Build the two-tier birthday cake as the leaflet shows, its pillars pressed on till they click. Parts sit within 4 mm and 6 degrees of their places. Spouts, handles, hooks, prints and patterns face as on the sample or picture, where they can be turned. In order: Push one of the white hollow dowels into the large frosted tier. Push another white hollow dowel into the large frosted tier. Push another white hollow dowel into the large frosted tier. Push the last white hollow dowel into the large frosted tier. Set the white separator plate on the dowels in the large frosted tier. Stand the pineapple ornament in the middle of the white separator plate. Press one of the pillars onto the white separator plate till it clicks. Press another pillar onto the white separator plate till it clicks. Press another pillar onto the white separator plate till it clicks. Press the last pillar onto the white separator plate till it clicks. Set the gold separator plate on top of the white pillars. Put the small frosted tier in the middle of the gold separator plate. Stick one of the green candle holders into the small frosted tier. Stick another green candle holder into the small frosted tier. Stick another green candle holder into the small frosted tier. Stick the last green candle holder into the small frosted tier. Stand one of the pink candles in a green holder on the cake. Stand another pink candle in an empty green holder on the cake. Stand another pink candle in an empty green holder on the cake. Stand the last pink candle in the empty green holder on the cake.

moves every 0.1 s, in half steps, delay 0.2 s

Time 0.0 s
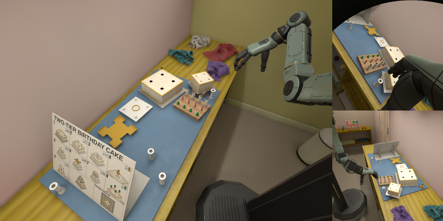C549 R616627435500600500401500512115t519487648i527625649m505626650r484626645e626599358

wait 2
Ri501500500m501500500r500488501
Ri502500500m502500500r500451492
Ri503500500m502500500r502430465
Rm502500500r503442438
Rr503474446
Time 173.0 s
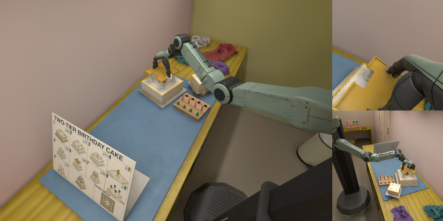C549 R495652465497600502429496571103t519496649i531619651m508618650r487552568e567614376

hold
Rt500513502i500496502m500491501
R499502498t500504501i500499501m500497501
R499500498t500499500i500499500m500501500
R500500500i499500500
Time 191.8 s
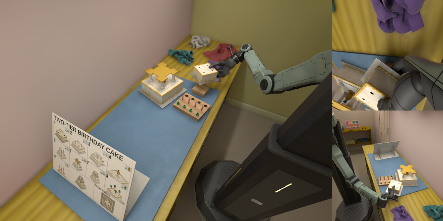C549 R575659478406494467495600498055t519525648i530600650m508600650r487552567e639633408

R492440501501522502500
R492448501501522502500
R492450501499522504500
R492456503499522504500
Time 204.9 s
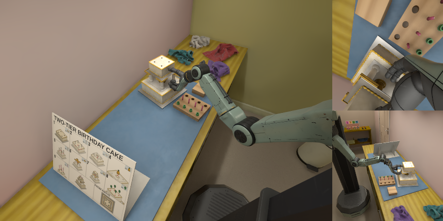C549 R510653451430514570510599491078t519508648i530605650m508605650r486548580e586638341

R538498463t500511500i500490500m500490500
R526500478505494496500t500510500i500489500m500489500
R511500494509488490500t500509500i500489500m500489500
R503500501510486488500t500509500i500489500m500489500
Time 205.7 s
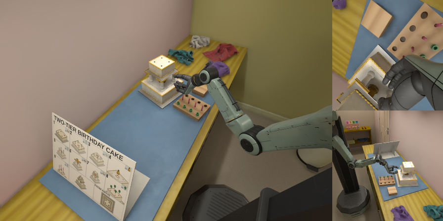C549 R518654443424516562521598501032t520531649i530582650m508582650r486548580e593643333

R504500499515482482500t500508498i500496499m500495498r500501497
R504500499515480482500t500501500i501500500m500499500r501500500
R505500496517476481500i500501500r500500501
R505500496518474479500m500502501
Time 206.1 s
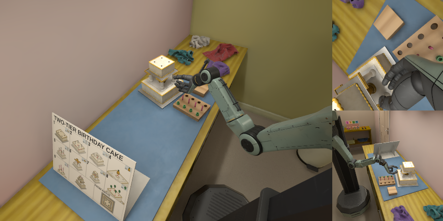C549 R518654442417520553532594515023t520535648i531577650m508577649r486549578e593643333

R506502493519472476500
R504502494520470473500
R504502492521468471500
R503504490522464468500
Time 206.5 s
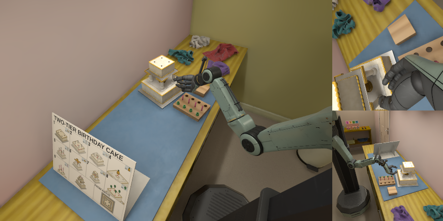C549 R519654440412528538542584535027t520533649i531579650m508579650r486548580e594643333

R503506490524462466500
R503508490526460465500
R502510489526458465500
R502512487525458463500
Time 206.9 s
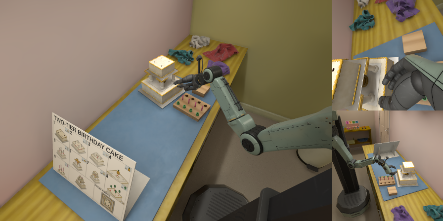C549 R520656438413545520547564561027t520533649i531579650m508579650r486548580e594643333

R499514485524458461500
R497516486525456463500
R498518488523456464500
R499520485522458462500
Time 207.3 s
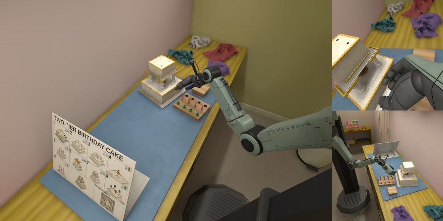C549 R520660434425566503537537585027t520533649i531579650m508579650r486548580e593643333

R497520486522458462500
R497524486520456463500
R495524487520456463500
R495526487520458463500
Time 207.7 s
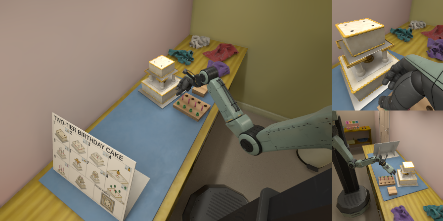C549 R521665431448585495513514598027t520533649i531579650m508579650r486548580e592643333

R495528487520458463500
R495530487519458463500
R497528491517460466500
R495522493513468472500
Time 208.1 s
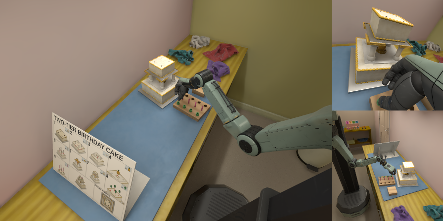C549 R521672428476597497482499598027t520533649i531579650m508579650r486548580e590643332

R498518494510476479500
R499512496506484487500
R499506498504492492500
R499502498503496497500
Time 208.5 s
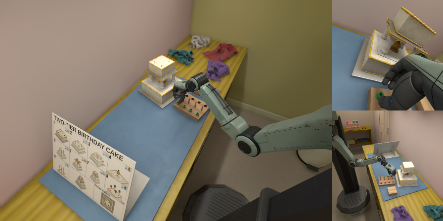C549 R521677427496600503459496591027t520533649i531579650m508579650r486548580e589642332

hold
hold
hold
R500508500
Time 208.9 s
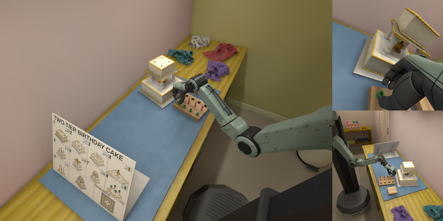C549 R521678427498600504457495590027t520533649i531579650m508579650r486548580e589643331

R500518500
R500524500
R500522500
R502516499
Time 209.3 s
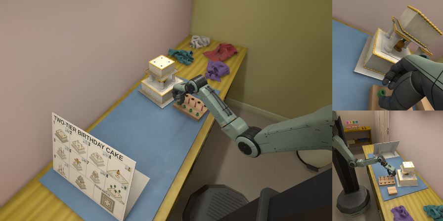C549 R521680427498600504457495590027t520533649i531579650m508579650r486548580e589643331

R500510500
R500506500
hold
hold
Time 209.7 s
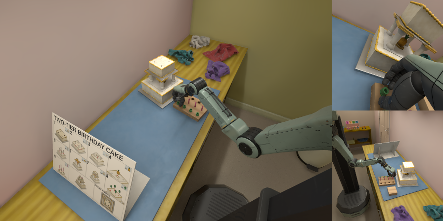C549 R521683427498600504457495590027t520533649i531579650m508579650r486548580e589643330

Rt500502500i500499500m500498500
Rt500505500i500495500m500495500
Rt500505500m500495500
Rt500505500i500495500m500495500
Rt500504500i500495500m500495500
Rt500504500i500495500m500495500
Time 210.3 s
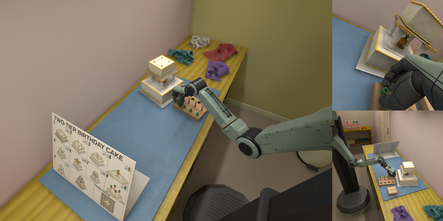C549 R521684426498600504457495590019t520537649i531575650m508575650r486548580e589643330

Rt500504500i500495500m500495500
Rt499500500i500495500m500495500
Rt500503499i500499499m500499499
R500500500t501509497i499497498m500497498r500500497
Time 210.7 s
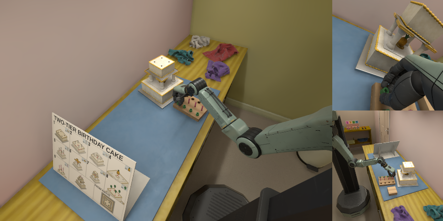C549 R521684426498600504457495590011t520540649i531571650m508570650r486548580e589643330

Rt501514496i499496498m500496497r500500496
Ri499495498m499495497
R500496500i499494498m499494497r500500497
R500482500r500500497
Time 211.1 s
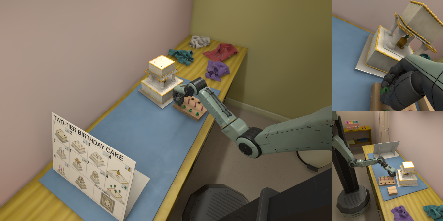C549 R521684427498600504457495590008t520542648i531570650m508569650r486549577e589643330

R500464500r500500497
R501448502r500501497
R500436506500498500500r500501497
R498418511501494497500
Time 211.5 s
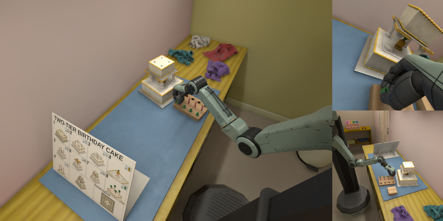C549 R521680427498600504457495590008t520542648i531569650m508568649r486549573e589643331

R497406516503492497500r500501497
R492398520
R489396521502496499500
R482398526501494497500r500502498
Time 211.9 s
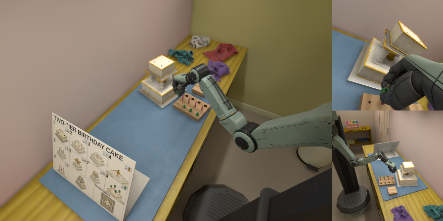C549 R521665428498600506454494589008t520542648i531569650m508568649r486550570e586640336

R477400530501496497500
R471406536502498499500
R464410541500498500500
R451418548
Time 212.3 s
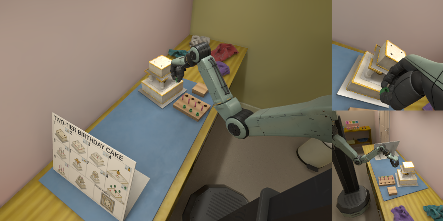C549 R517640434499600507451493587008t520542648i531569650m508568649r486552567e578631347

R443432555
R437452559501502502500
R433470561501504502500
R436490558501506502500
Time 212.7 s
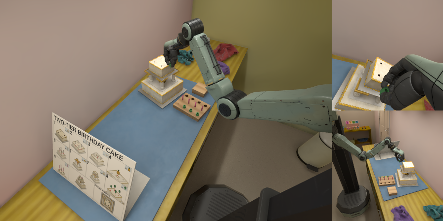C549 R509624443500600507450494586008t520542648i531569650m508568649r486552567e568615360

R445504552499506503500
R449514546499506503500
R456518542501506504500
R463520533501506504500
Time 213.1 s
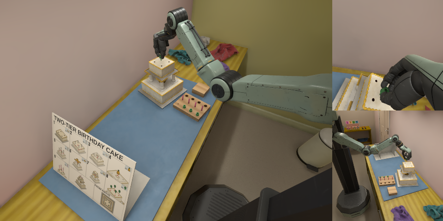C549 R493619457500600505453496588008t520542648i531569650m508568649r486552567e559599368

R475516520
R487510511501502502500
hold
R501502502
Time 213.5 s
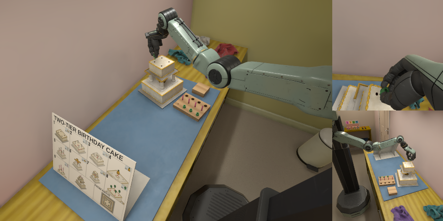C549 R485622465499600504456496590008t520542648i531569650m508568649r486552567e555587371

hold
hold
R498510501
R496518501
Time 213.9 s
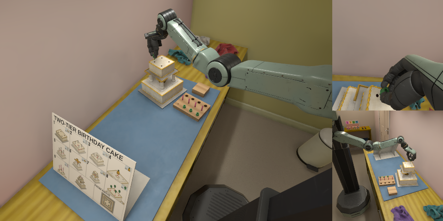C549 R485623465498600504457496590008t520542648i531569650m508568649r486552567e555586372

R498520501
R500516500
R500516500
R500516500
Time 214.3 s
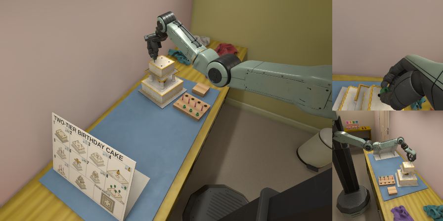C549 R484626466498600504457495590008t520542648i531569650m508568649r486552567e555587371

R502520499
R500522500
R500520500
R500516500
